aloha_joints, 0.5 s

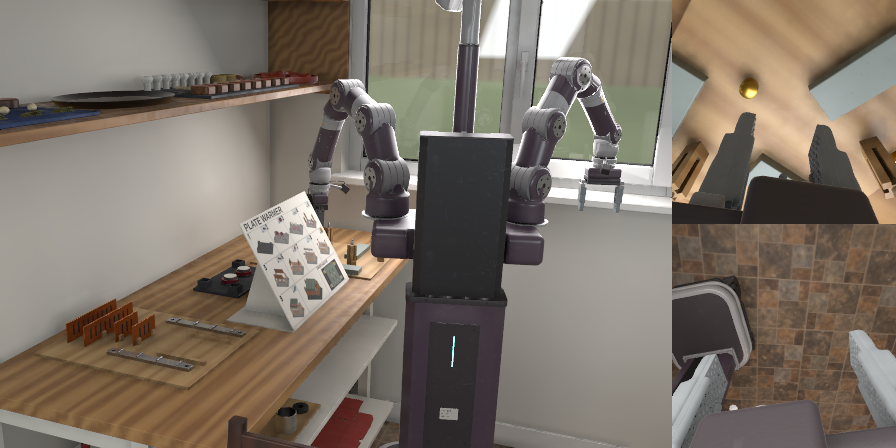R joints 47 18 6 112 0 43 -47, 304 -451 235, 0 0 -100, 0 -100 0, 94. L joints 36 24 33 94 -2 29 69, 367 412 109, -1 1 -100, 97 23 -1, 42. Torso joints 727. Base. Camera -1830 148 717, 96 9 -26, 10 -99 2
[0.621, 0.423, 0.570, 1.645, -0.031, 0.503, 1.205, 0.45, 0.823, 0.319, 0.103, 1.963, -0.002, 0.757, -0.822, 1.00, 0.727, 0.000, 0.000, 0.000]

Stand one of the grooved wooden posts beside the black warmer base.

[0.292, 0.264, 0.612, 1.815, 0.004, 0.449, 1.428, 0.45, 0.825, 0.319, 0.103, 1.963, 0.000, 0.758, -0.825, 1.00, 0.727, 0.000, 0.000, 0.000]
